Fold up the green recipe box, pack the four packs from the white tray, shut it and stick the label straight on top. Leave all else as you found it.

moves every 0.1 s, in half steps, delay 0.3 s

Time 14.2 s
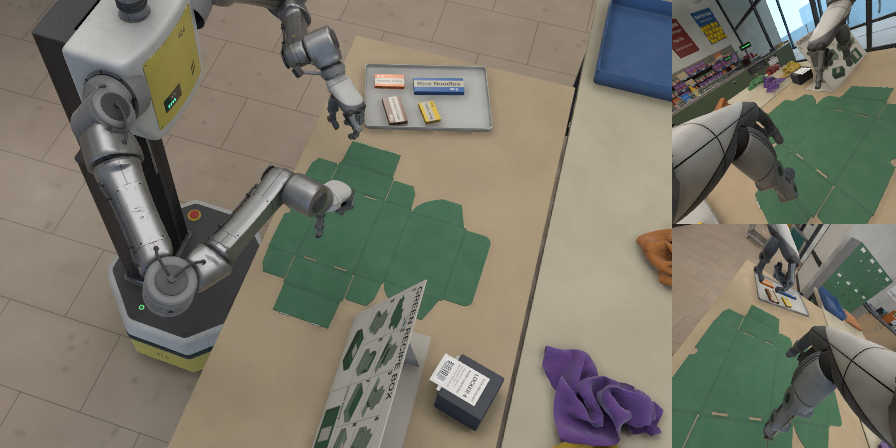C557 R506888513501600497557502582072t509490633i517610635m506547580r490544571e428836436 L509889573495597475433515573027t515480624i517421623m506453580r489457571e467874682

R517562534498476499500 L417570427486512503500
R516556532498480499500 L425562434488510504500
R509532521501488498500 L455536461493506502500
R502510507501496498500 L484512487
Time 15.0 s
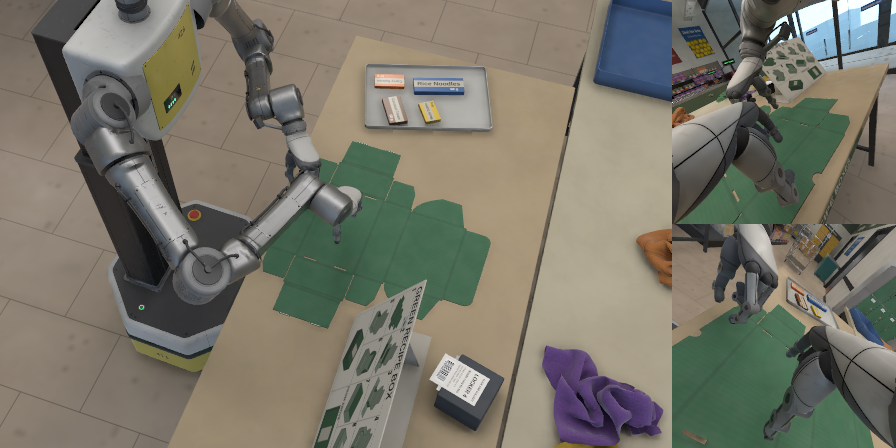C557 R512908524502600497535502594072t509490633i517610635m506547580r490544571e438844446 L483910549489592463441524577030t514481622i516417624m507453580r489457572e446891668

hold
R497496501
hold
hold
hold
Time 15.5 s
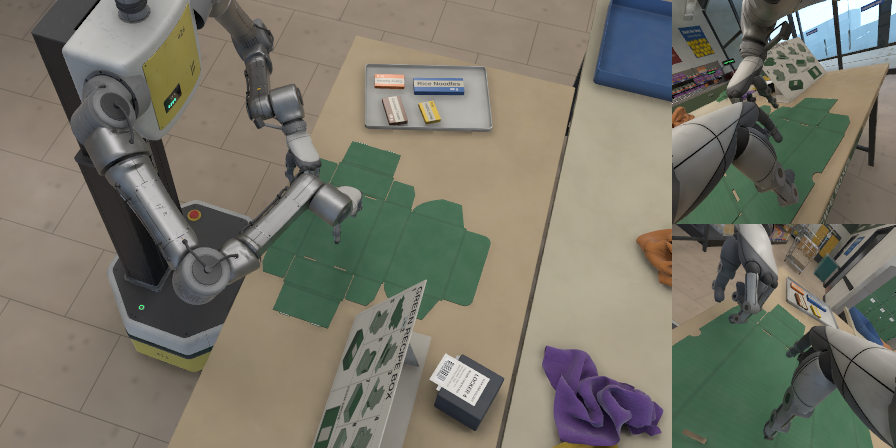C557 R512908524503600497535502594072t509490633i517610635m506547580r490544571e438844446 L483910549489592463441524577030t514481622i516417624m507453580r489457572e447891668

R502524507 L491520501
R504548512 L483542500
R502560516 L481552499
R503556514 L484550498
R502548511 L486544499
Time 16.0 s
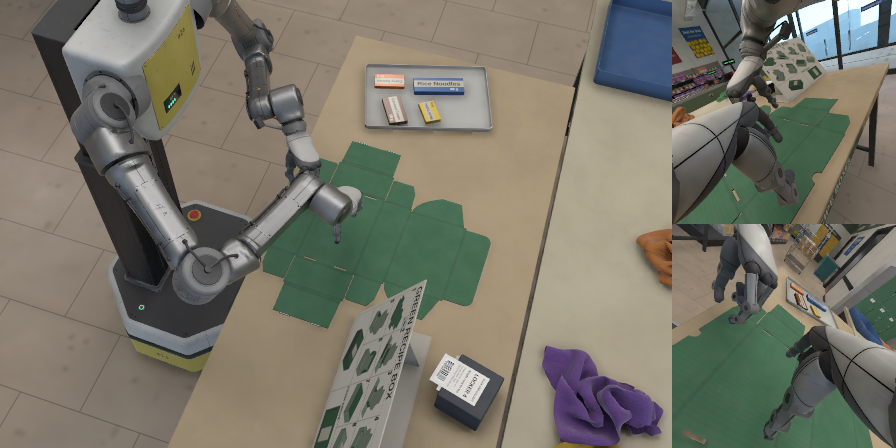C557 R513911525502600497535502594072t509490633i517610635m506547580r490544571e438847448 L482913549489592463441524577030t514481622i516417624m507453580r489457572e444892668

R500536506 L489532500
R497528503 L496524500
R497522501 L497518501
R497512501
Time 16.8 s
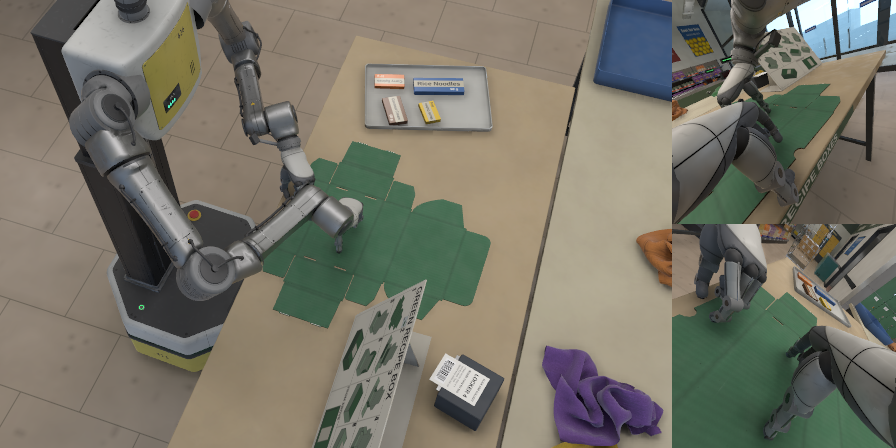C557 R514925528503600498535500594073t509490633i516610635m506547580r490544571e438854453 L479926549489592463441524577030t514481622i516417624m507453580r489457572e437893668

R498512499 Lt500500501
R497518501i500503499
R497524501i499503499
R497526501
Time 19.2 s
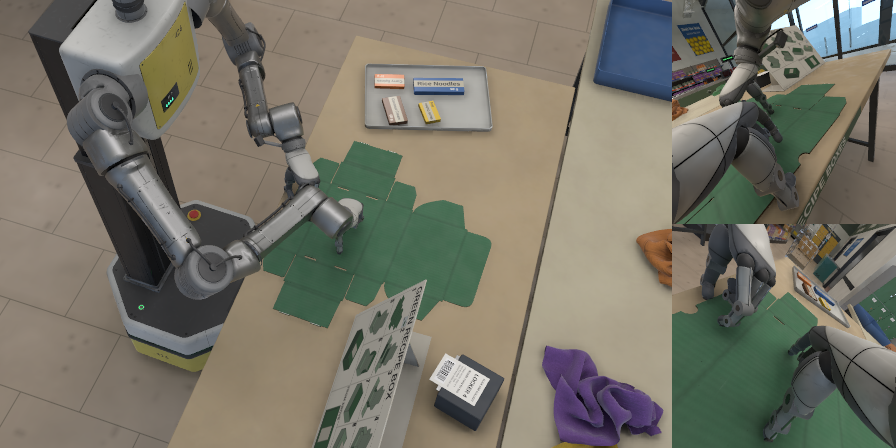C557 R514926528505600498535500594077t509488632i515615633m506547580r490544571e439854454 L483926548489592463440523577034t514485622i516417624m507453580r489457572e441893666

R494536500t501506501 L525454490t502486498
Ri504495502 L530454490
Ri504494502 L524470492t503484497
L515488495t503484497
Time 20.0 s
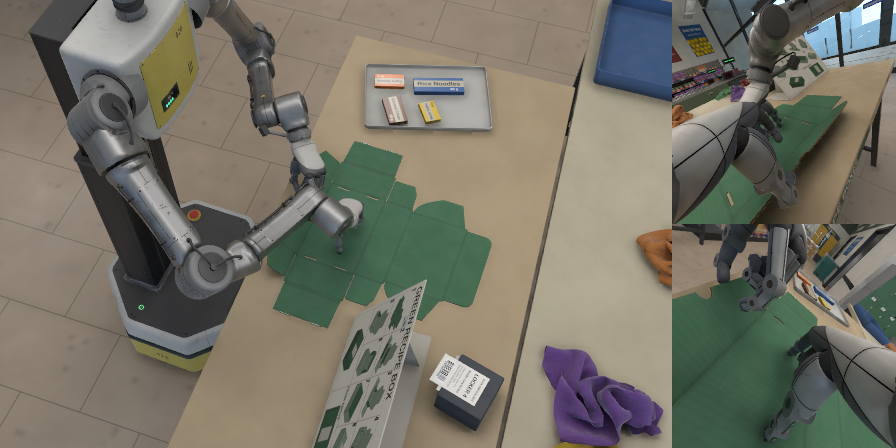C557 R514926528505600498536500593077t508487632i516614633m506547580r490544571e438855454 L487914546489592463440524577031t514482622i516417624m507453580r489457572e449892665

Ri504491503 L495508507
L476520529498502499500t502489499
Ri504491503 L467536545498504499500t501492499
L481546548t500498500
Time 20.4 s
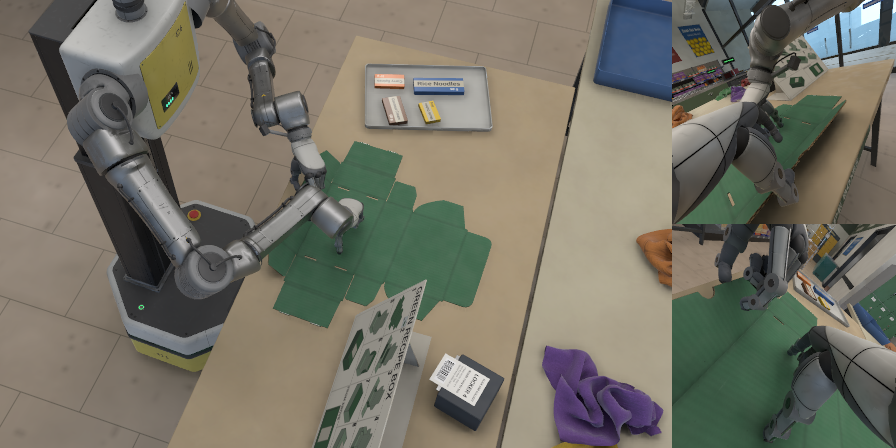C557 R514926528505600498536500593077t508487632i516615633m506547580r490544571e438855454 L487914547489592463441524577029t515480621i516417624m507453580r489457572e448892666

Ri503491503 L504546540t499506501
L522530526501500498500t498509502
L533512515t498508502
Rt501508502i503491503 L537498510500498496500t499505501
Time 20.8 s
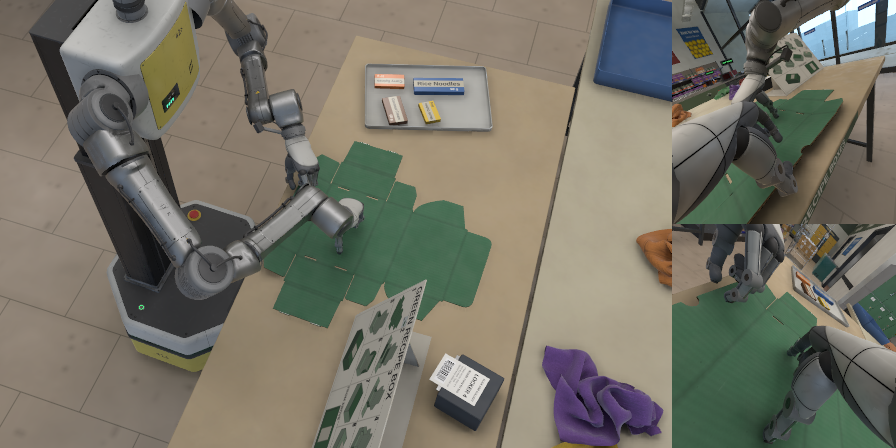C557 R515926528505600498536500593077t508486631i516613634m506547580r490544571e438855454 L482922555489592463442525578020t516471621i516417624m507453580r489457572e441889675

L538486513500498494500
Ri503490503 L537468515504496491500
L541456512508492490500t500500499
L549452502513488490500
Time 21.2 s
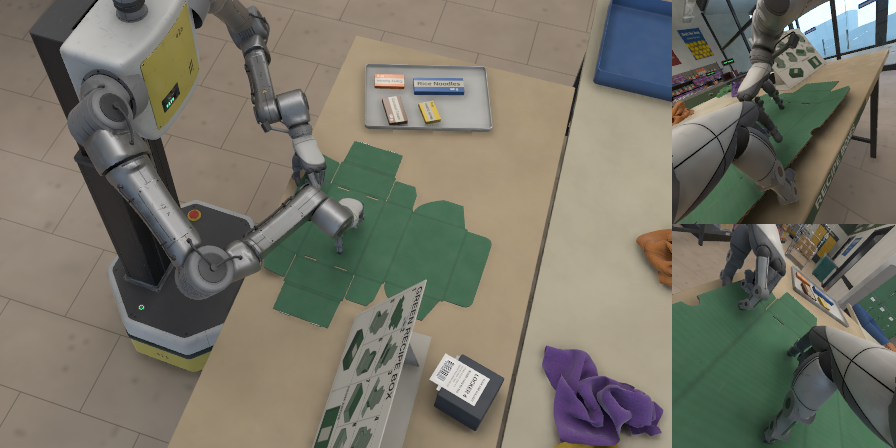C557 R515926528505600499536500593078t508486631i516613634m506547580r490544571e438855454 L489924559492592463442526577030t514481623i516417624m507453580r489457572e445887677

L559456493517484489500
L568468486517480489500
L572484485516476493500t501496499
L574498486512474496500
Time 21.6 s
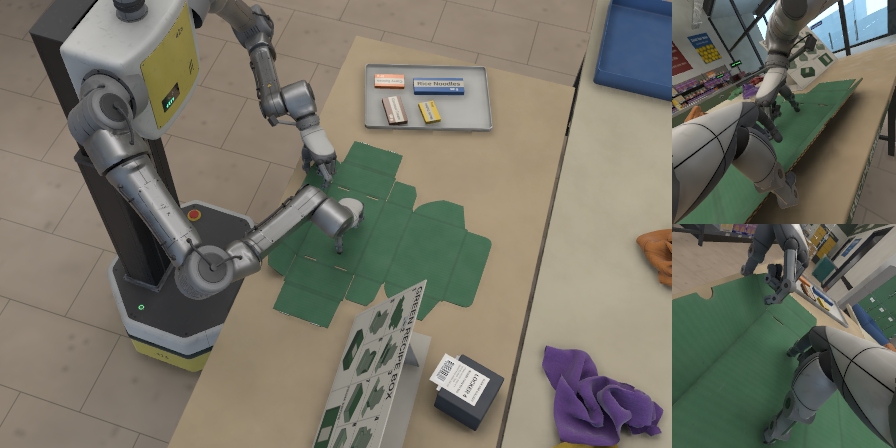C557 R515926528505600499536499593078t508486631i516612634m506547580r490544571e438855454 L498915561501595468439525575033t514484622i516417624m507453580r489457572e450888673

Ri503492502 L566510489510472497500t501495499
L555520491505470498500
Ri503493502 L541524494503472499500t501495500
L530522495500480500500t501495500e488512470
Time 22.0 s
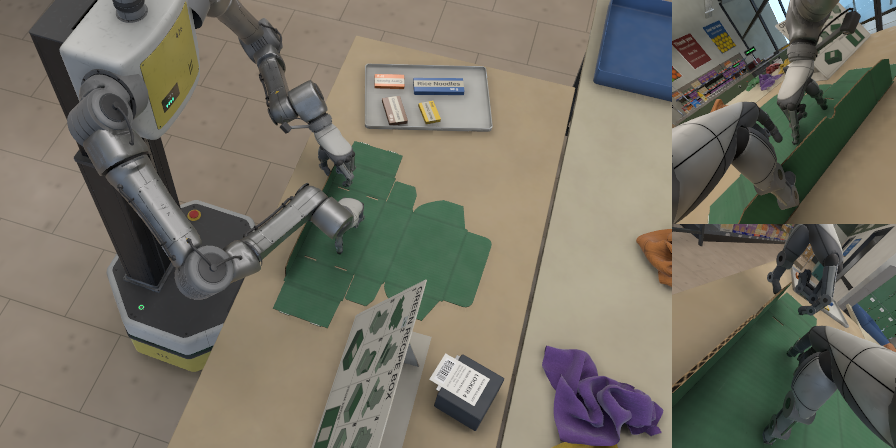C557 R515926528505600499536499593077t508486631i516612634m506547580r490544571e438855454 L512913558509597478427521565033t514484622i516417624m507453580r489457572e454892661

Ri503494502 L520518497501488498500t501495500e494506483
L513512499501494498500t501494500
Ri504495502 L511510500
Lt501492501
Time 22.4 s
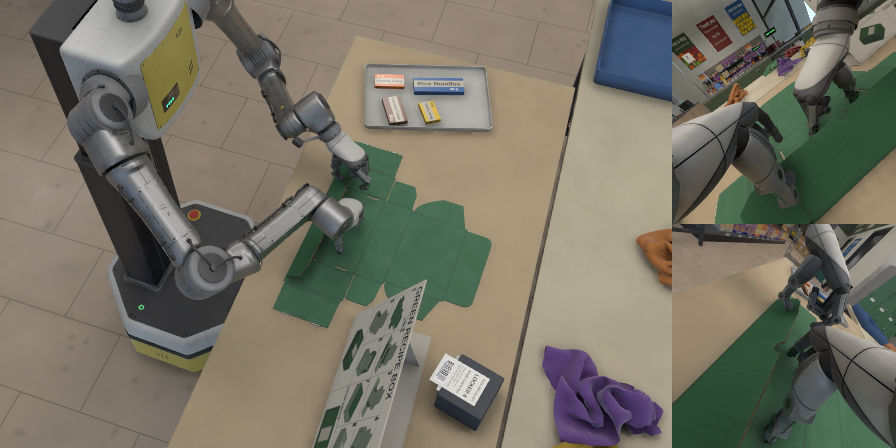C557 R515926528505600499536499593077t508487632i516613634m506547580r490544571e438855454 L520917557512597481417520552033t514484621i516417624m507453580r489457572e452894654

Ri504495502 Lt501491501
L508510501t502490501
Ri504495502 Lt502489501
L501500503501508498500t502488501
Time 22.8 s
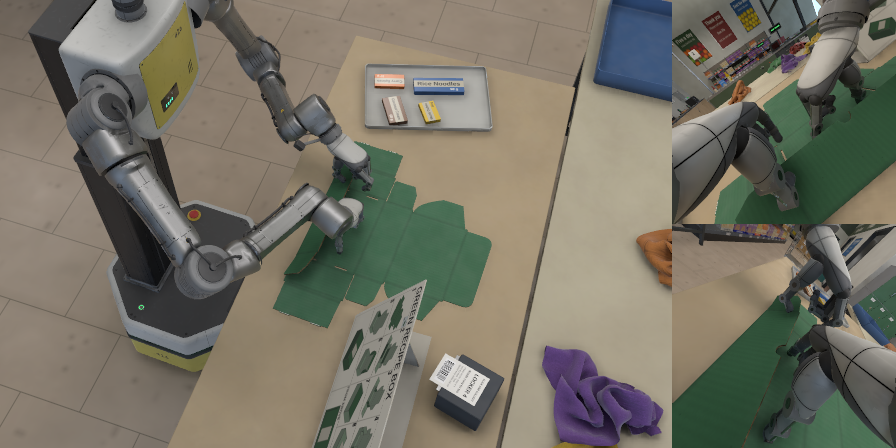C557 R514926528505600498536500593077t508487632i516614634m506547580r490544571e438855454 L520917557513598482416520550034t514485621i516417624m507453580r489457572e452895653

L490482505504520495500t502488501
Ri504496501 L480466507505532493500t502489500
L475462510505538493500
L477464510504538495500t500497500
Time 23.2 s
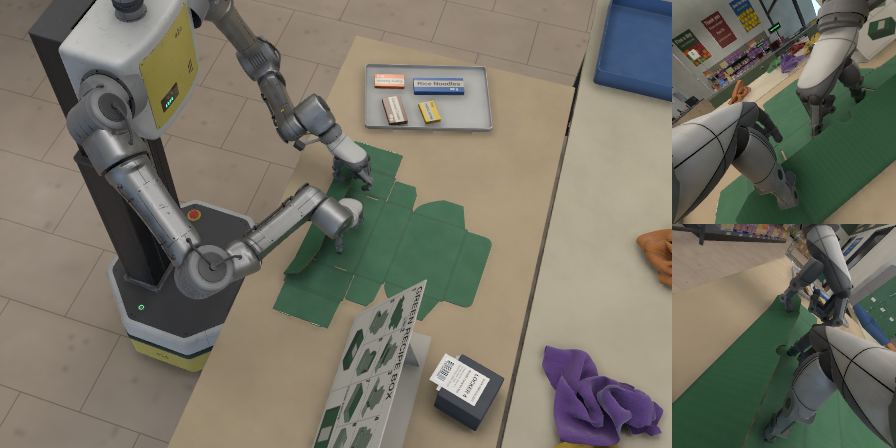C557 R514926528505600498536500593077t508487632i516614634m506547580r490544571e438855454 L520916557513598483418520553030t514481623i516417624m507453580r489457572e454894655

L483466515503538497500t500500499
L491468522503538499500t500502500
L499470530502538501500t499505500
Ri504497501 L513474539500538500500t499507500
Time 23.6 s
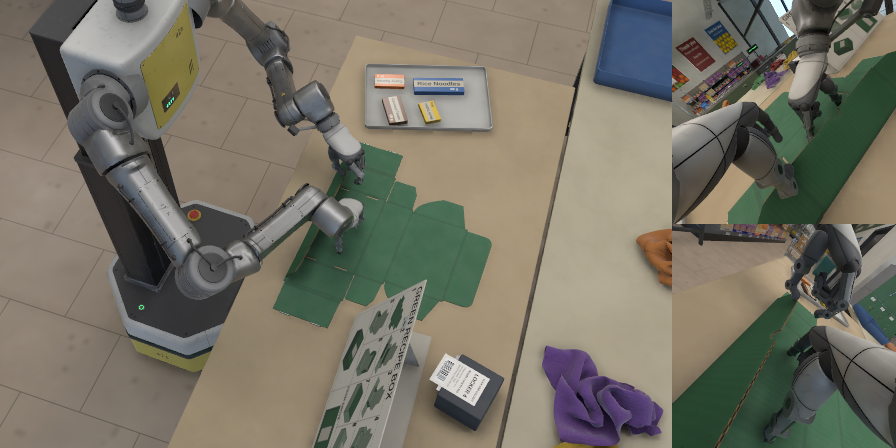C557 R515926528505600498536500593077t508487632i517614634m506547580r490544571e438855454 L515908559513598483434521572022t516473622i516417624m507453580r489457572e463886666

L528484550499534502500t499506500
L543496562497530501500
L556508571497528501500
Ri503498501 L565518577497524501500
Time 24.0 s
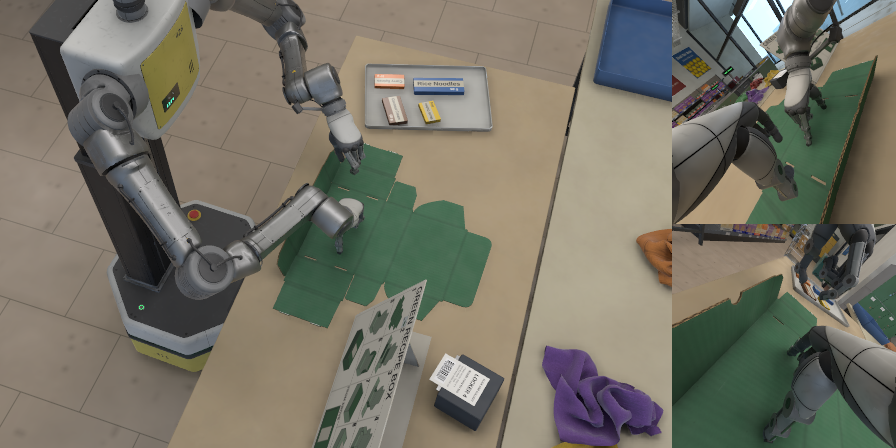C557 R515926528505600498536500593077t508487632i517614634m506547580r490544571e438855454 L516902566511598482456521587027t515479622i516417624m507453580r489457572e473870681

L568526578497520501500
L565538575497516501500
L561550569497512501500
L551564556497510501500
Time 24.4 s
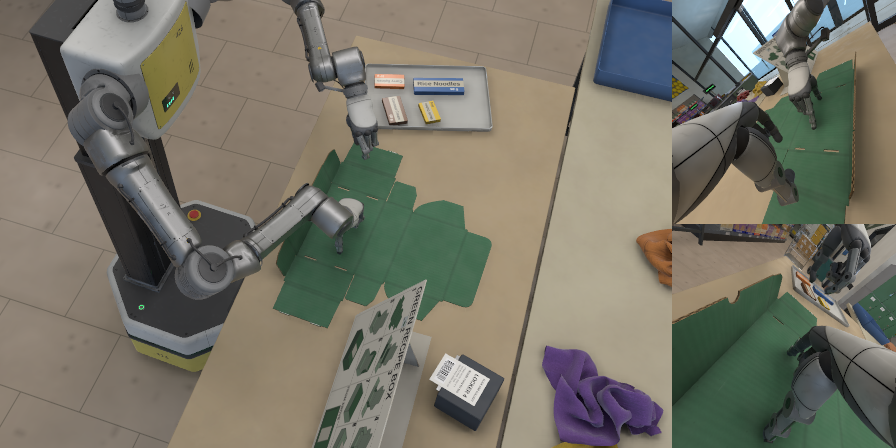C557 R515926528505600498536500593077t508487632i517614633m506547580r490544571e438855454 L528905580507598479473522594030t515481622i516417624m507453580r489457572e481849693

L538576541
L523570524500504500500
Ri503498500 L509540510
hold
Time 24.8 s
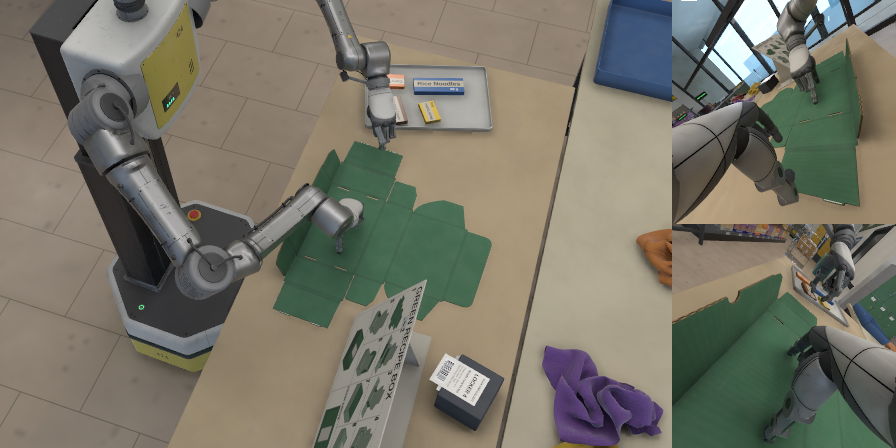C557 R515926528505600498536500593077t508488632i517614633m506547580r490544571e438854454 L540916594505597476481525595030t515481622i516417624m507453580r489457572e487840693

hold
hold
hold
hold
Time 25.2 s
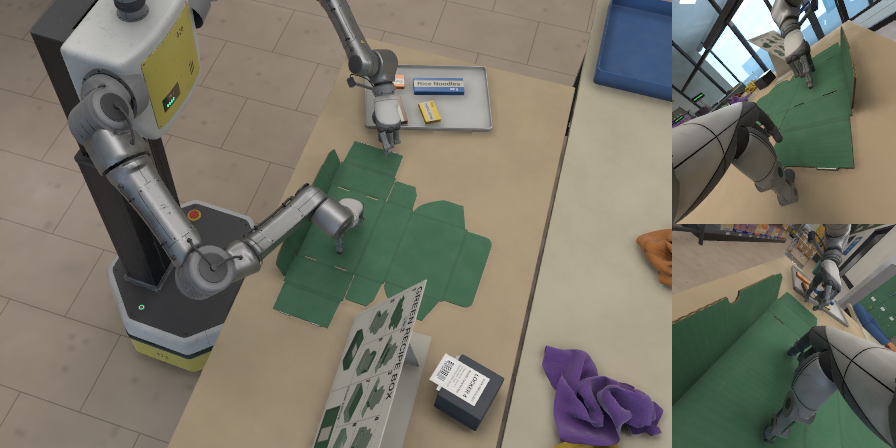C557 R515926528505600498536500593077t508488632i517614633m506547580r490544571e438854454 L541923596505597476482525595030t515481622i516417624m507453580r489457572e487842692

L501502496
Ri503499500
hold
hold
L500514494
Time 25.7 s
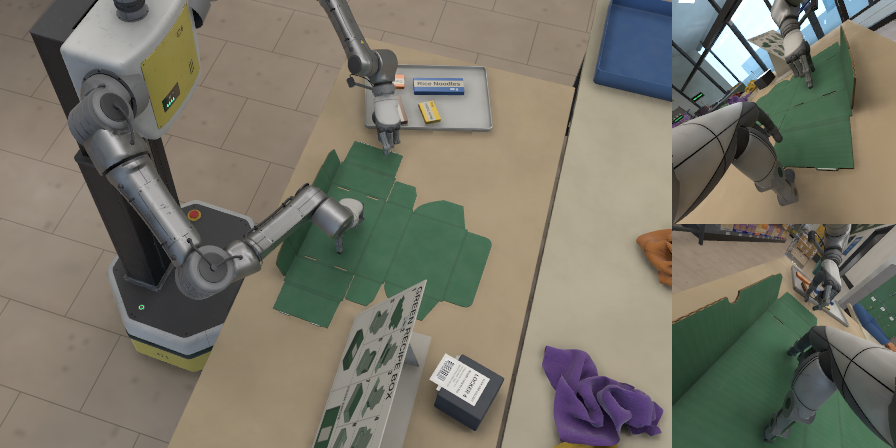C557 R515926528505600498536500593077t508488632i516614633m506547580r490544571e438854454 L541923595505597476482524595030t515481622i516417624m507453580r489457572e487843692

L499526487
L495522479
L492508477
L492504482
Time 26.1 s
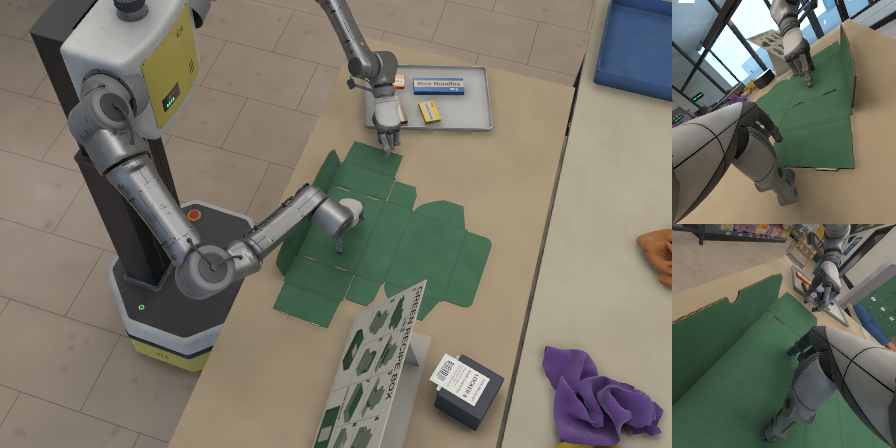C557 R515926528505600498536500593077t508488632i516614633m506547580r490544571e438854454 L541926594504597476482525595030t515481622i516417624m507453580r489457572e487845690

hold
hold
Ri503500500
hold
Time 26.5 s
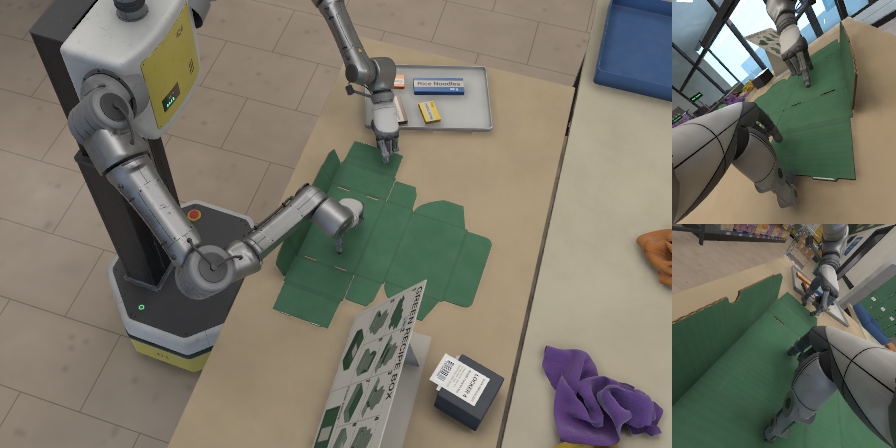C557 R515926528505600498536500593077t508488632i516614633m506547580r490544571e438854454 L541926592505597477482524596032t514483622i516417624m507453580r489457572e488846689

Lt500497501
L497502497
L497496497
L498488495t500496501
L497478492
L495468490
L493462484t501494499
L493460480
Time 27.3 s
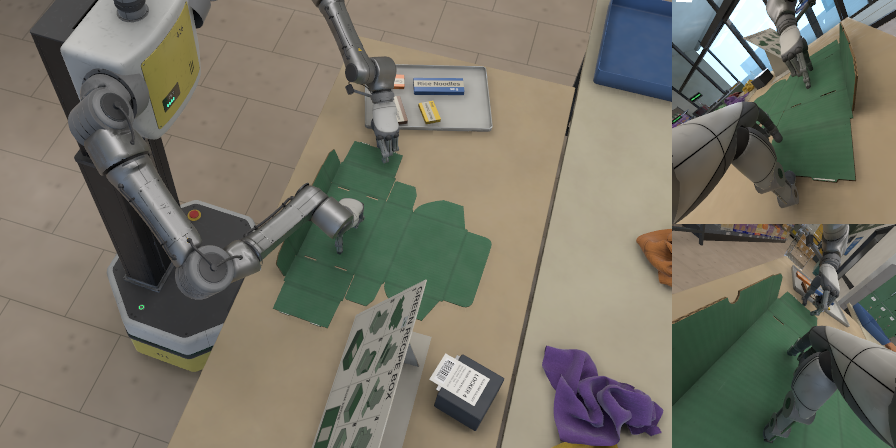C557 R515926528504600498536500593077t508488632i516614633m506547580r490544571e438854453 L540925591505597476482524595032t514483623i516417624m507453580r489457572e488845690

L490460477t501492498
Ri502501499 L487464472
L485466466t502491498
L486472464
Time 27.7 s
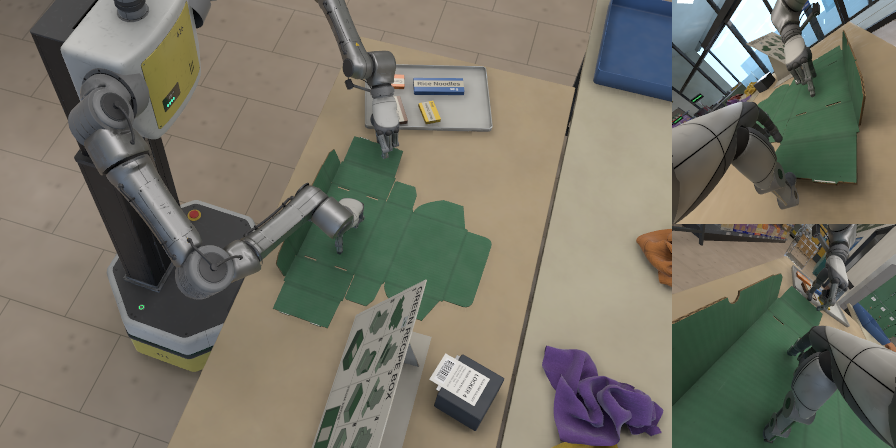C557 R515926528505600498536500593077t508487632i516614633m506547580r490544571e438854453 L540917589505597476482524595034t514485623i516417624m507453580r489457572e488842691

L490484475t501492499
hold
hold
hold
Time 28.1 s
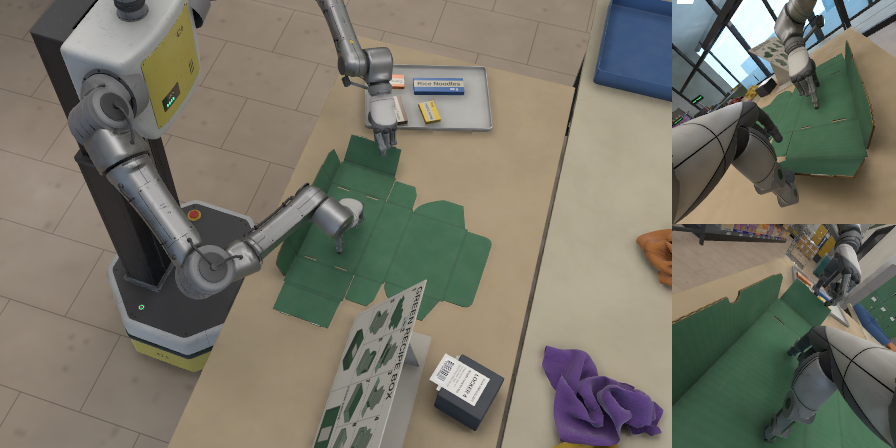C557 R514926528505600498536500593077t508488632i516615633m506547580r490544571e438854454 L537910584505597477482524596030t515481621i516417624m507453580r489457572e489842690

L522486483t500496501
Ri503501499 L543472467t500497501
L559482448t500498501
L565506437t500499500
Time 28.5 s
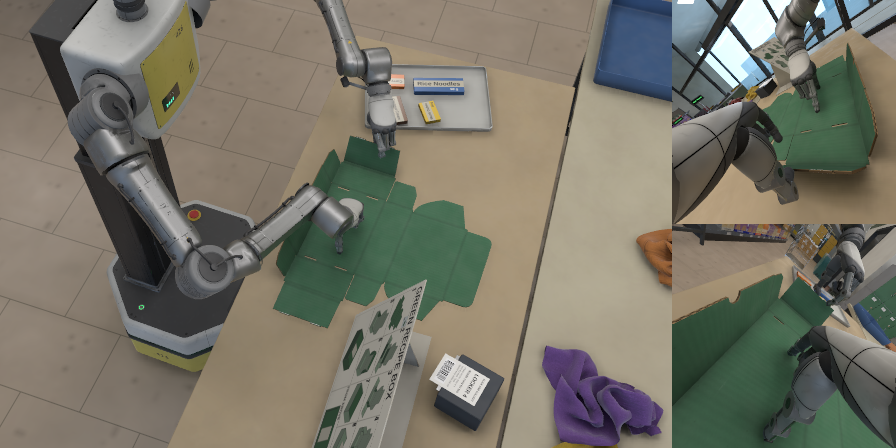C557 R514926528505600498535500593077t508488632i516615633m506547580r490544571e438854454 L537910583504597477482524595028t515479621i516417624m507453580r489457572e490842689

L564532435t499503500
Ri503500500 L560552440t499504500
L547570452t499504500
L532578467501498498500
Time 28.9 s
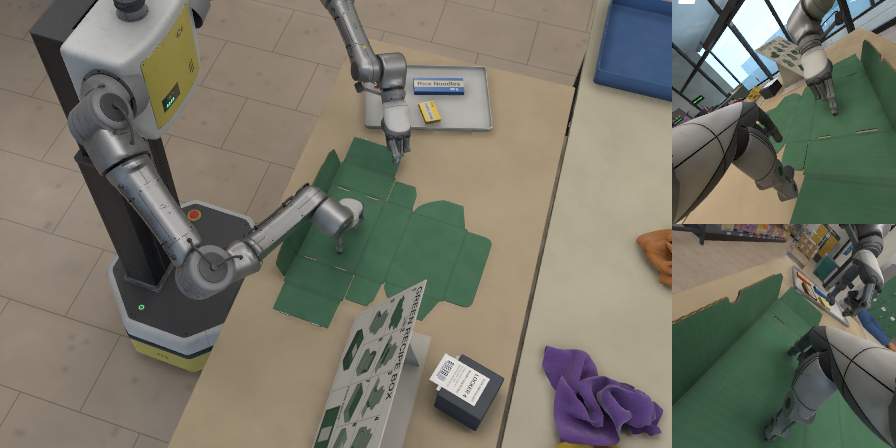C557 R514926528504600498536501593077t509488632i516615633m506547580r490544571e438854454 L549908572504597476482524595025t515477622i516417624m507453580r489457572e499845676

L517554483
hold
hold
Ri503500500 L499502502
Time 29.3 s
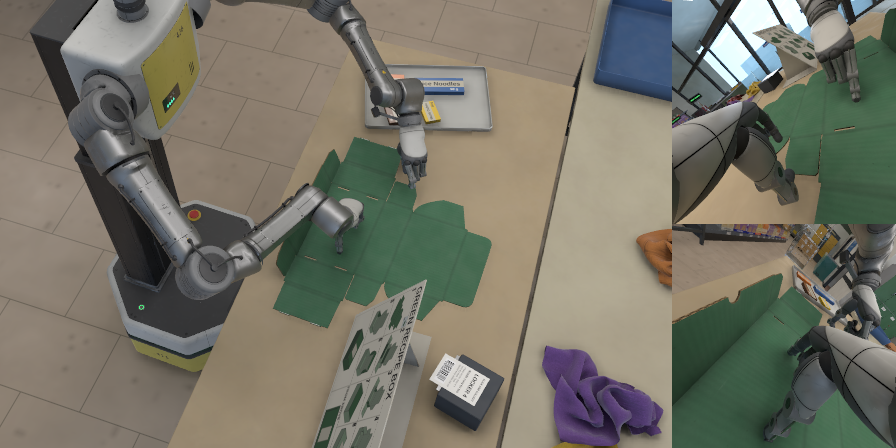C557 R514926528504600498536500593077t509488632i516615633m506547580r490544571e438854454 L558922563504597476482524595030t515481622i516417624m507453580r489457572e501853663

hold
hold
hold
L502502501
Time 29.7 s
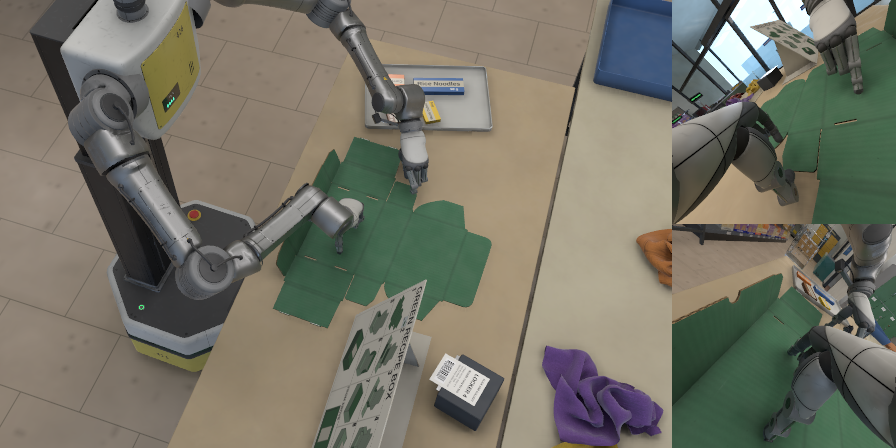C557 R514926528504600498536500593077t509488632i516615633m506547580r490544571e438854454 L558923563505597476482524595030t514481622i516417624m507453580r489457572e501853663

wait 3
L499514497
Ri504500500 L498526493
L495522485
L493508480e505502487
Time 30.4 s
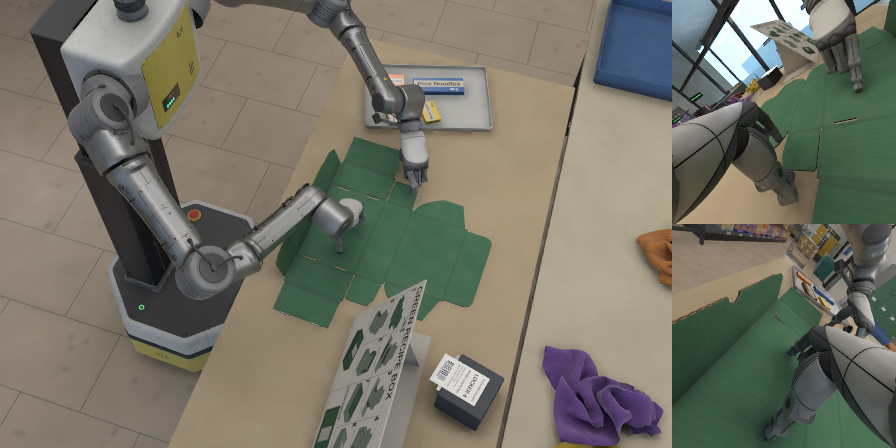C557 R514926528504600498536500593077t509488632i516615633m506547580r490544571e438854454 L559923563505597476482524595030t514481622i516417624m507453580r489457572e501854663

L493504484
L495504492
hold
Lt500497501
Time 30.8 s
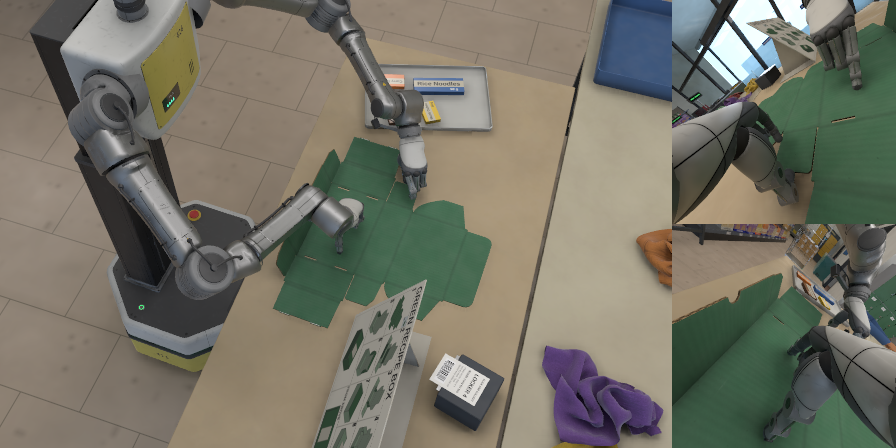C557 R515926528505600498536500593077t509488632i516615633m506547580r490544571e438854454 L558926561505597477482524595032t514483622i516417624m507453580r489457572e502854661

hold
Lt501496501
Ri503499500 L496504494
L496498494t501495500
L496490494
L497480492
L495470490t501493499
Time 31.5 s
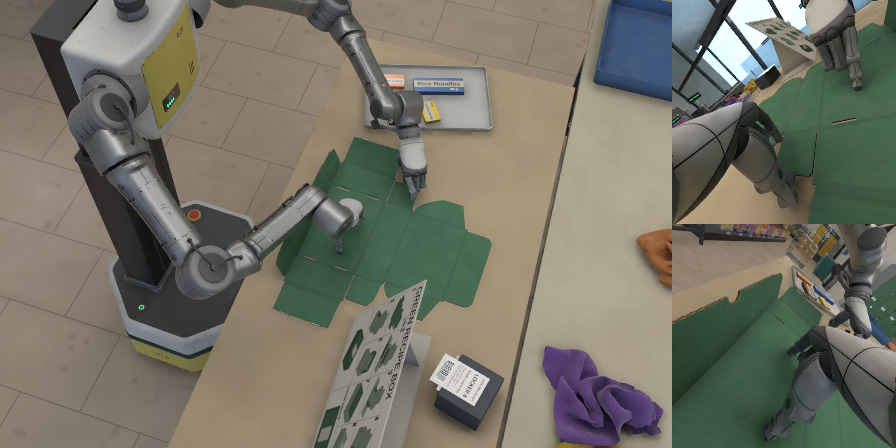C557 R515926528504600498536500593077t509488632i517615633m506547580r490544571e438855453 L558926560505597477482524596032t514484623i516417624m507453580r489457572e502854661

L493464484t501492499
L491462479
L489462474t502491499
L487466472t502489499
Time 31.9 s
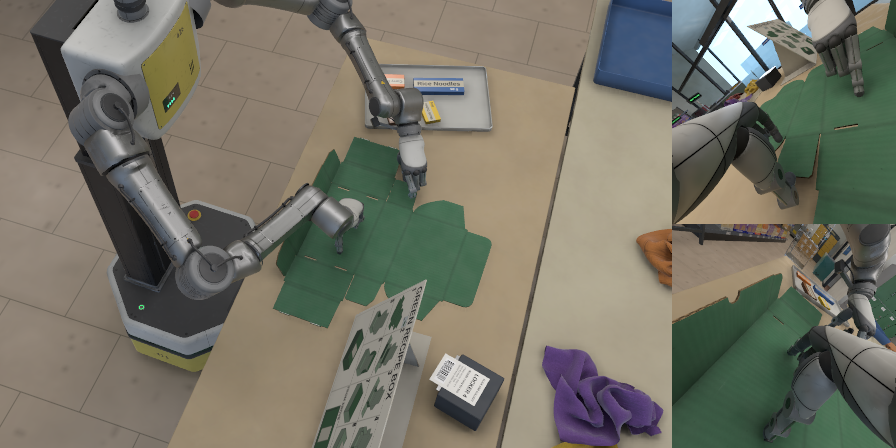C557 R515926528504600498536500593077t509488632i517615633m506547580r490544571e438854453 L557922560505597477482524595033t514485623i516417624m507453580r489457572e502852662

L490480477t502489498
Lt502489499
Lt502489499
hold
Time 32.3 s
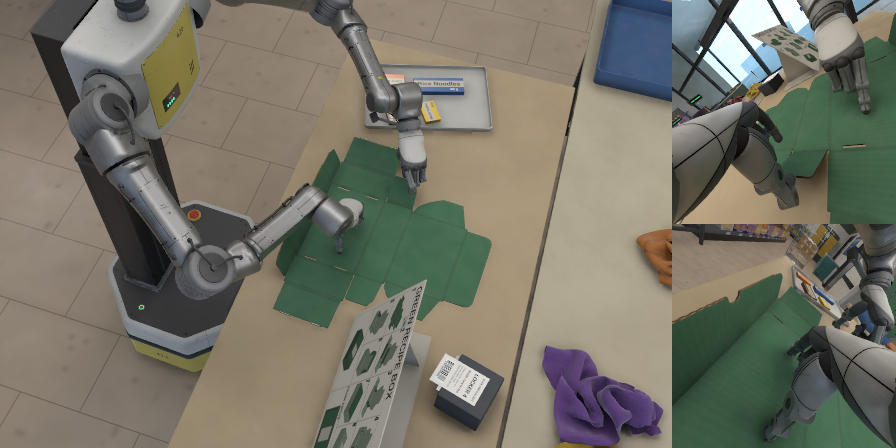C557 R515926528505600498536500593077t508488632i517615633m506547580r490544571e438854453 L556914556505597477482524596033t514484622i516417624m507453580r489457572e504850662

Ri503500500
hold
L498508493t501493501
L504506519492502499500t501494501i501504500
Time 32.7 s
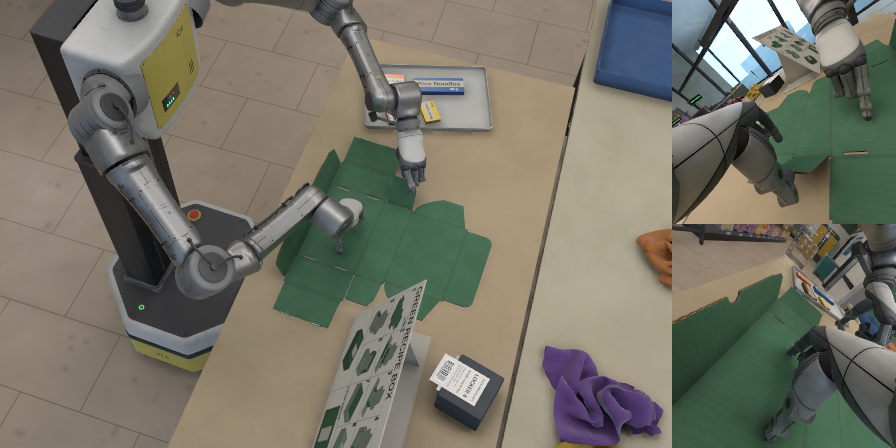C557 R515926528505600498536500593077t508488632i516615633m506547580r490544571e438854454 L555913556505597477482523596030t515481621i516417624m507453580r489457572e504850662

L510508557481506499500t501492501i501507500
L512520567473506498500t501495501i501510500
L512534552467504496500t500497501i500505500
Ri502499500 L505546526470500495500t501496500i501505500
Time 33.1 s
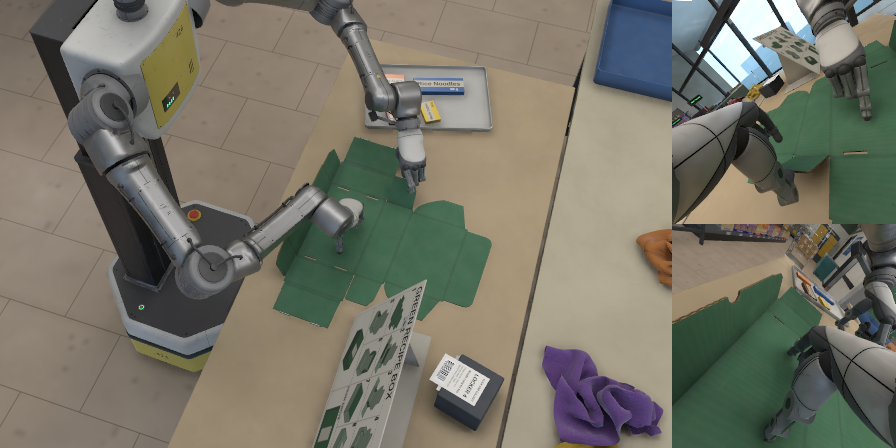C557 R515926528504600498536500593077t509488632i516615633m506547580r490544571e438854454 L556913559505596474484527595024t515476622i517419624m507453580r489457572e502849666

L501550509475500497500t500497499i500504499r500500499
L497540492t500499500i500501500r500500499
L493524480498502499500t500499500r499500500
L492508471504504500500i500500501r500500501
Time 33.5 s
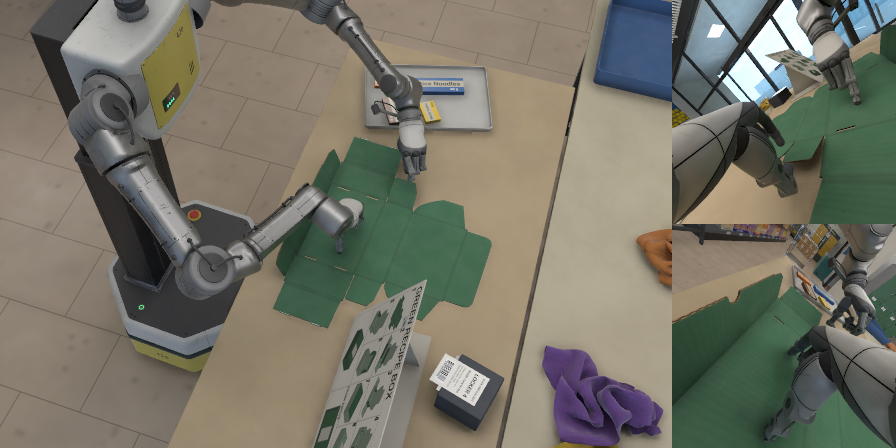C557 R515926528504600498536500593077t509488632i516615633m506547580r490544571e438854453 L557920567507589454487546588015t516471622i518427624m507453580r489457572e493861668

L491498469508508501500i500501500
L494486466516512502500
L498474467523514502500e554444478
L502476477519510501500e543450483
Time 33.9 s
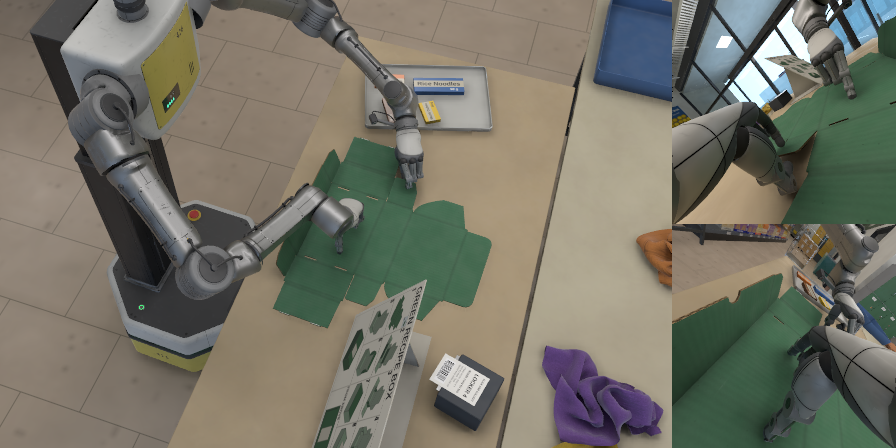C557 R514926528504600498536501593077t509488632i516615633m506547580r490544571e438854454 L556925563506588453489548587014t516470622i518428624m507453580r489457572e494863664

Ri503499500
hold
L500500500502500501500
Ri503499500
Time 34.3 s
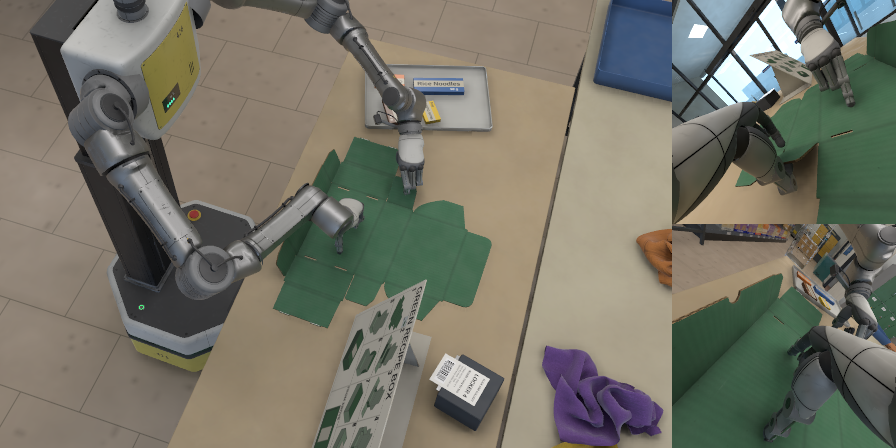C557 R514926528504600498536501593077t509488632i516615633m506547580r490544571e438854454 L555921558502593464495536593013t516470622i518429624m507453580r489457572e501855661

Ri503499500 Lt500499500
Ri503498500 Li500501500
L501496492506504500500t500499500i501504500
L501490481519512501500t500501500i501505500
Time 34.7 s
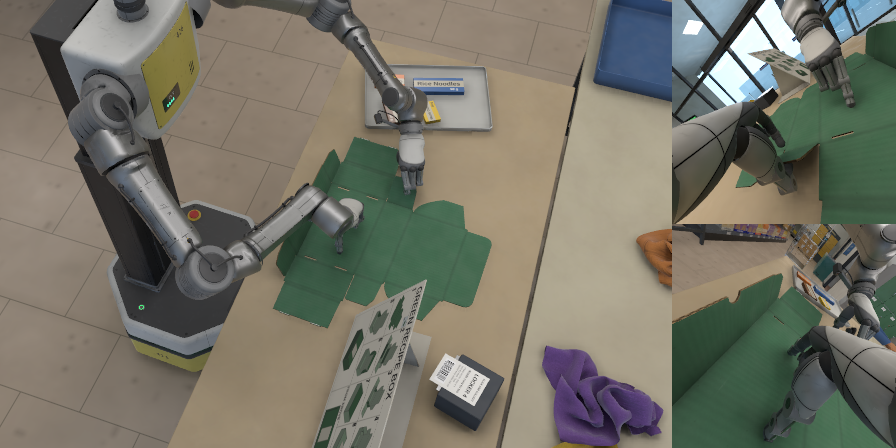C557 R514926528504600498536500593077t509488632i516615633m506547580r490544571e438854454 L555921558502593464495536593013t516470622i518429624m507453580r489457572e502854661

L500484472526516499500t500501500i501505500
L501484470529516498500t500500499i500505500
L500486472527516498500t500499500i500505500
L499488474525516497500t500499500i500505500
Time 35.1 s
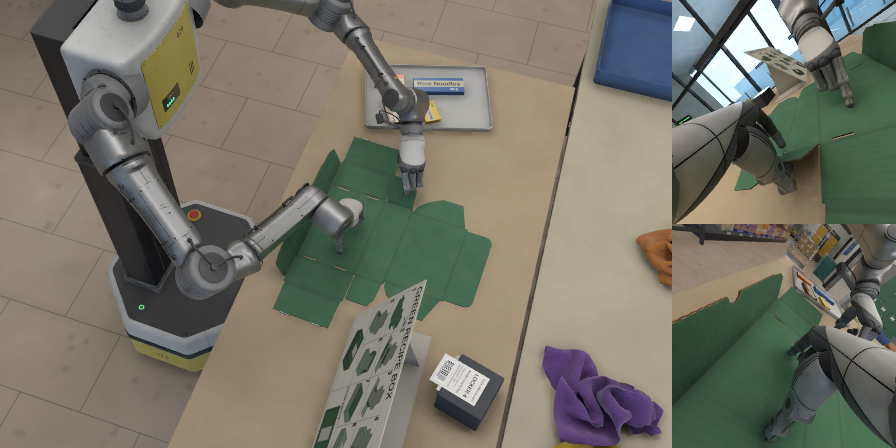C557 R515926528504600498536500593077t509488632i516615633m506547580r490544571e438854454 L555919556500596472500528596012t516471622i519432624m507453580r489457572e506850656

L498490473525516497500i501506500
L496492473524518499500i501506500
L496494481516514498500i501506500
L499496491507506498500t500495499i500504498r500500499
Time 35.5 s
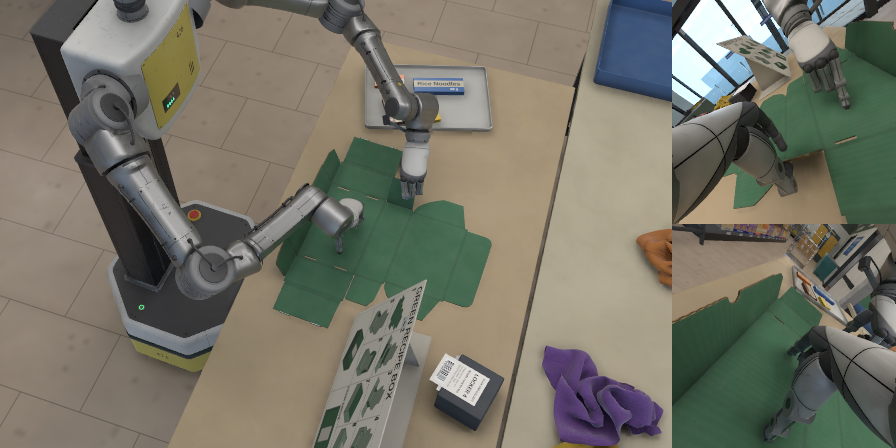C557 R515926528504600498536500593077t509488632i516615633m506547580r490544571e438854454 L555917551499600490512510599011t516472623i519438624m507453580r489457572e512844646

Lt501485496i502511493m500500497r500500497
Lt502476491i504518486
Lt503474489i505519484m500500496r500500497
Lt502478491i504517487m500500497r500500497
